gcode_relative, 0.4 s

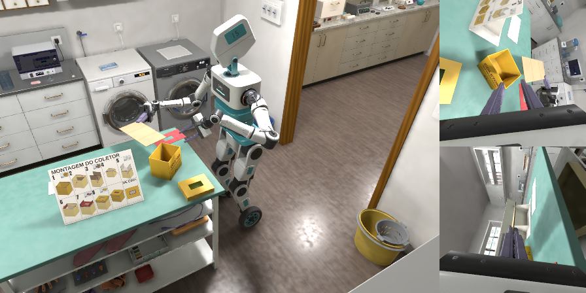R 622 -259 130, 72 69 8, 2 9 -100, 2. L 499 192 253, 48 -57 -67, 16 -69 70, 46. Base. Camera 1104 1588 1348, -41 -68 -61, -86 51 1

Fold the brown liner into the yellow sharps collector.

T1 G91 G1 X-9.0 Y59.9 Z40.4 A2.3 B-1.1 C5.7 S0.3
T2 G91 G1 X-2.0 Y-3.3 Z2.9 A-14.4 B-4.9 C-2.2 S45.9
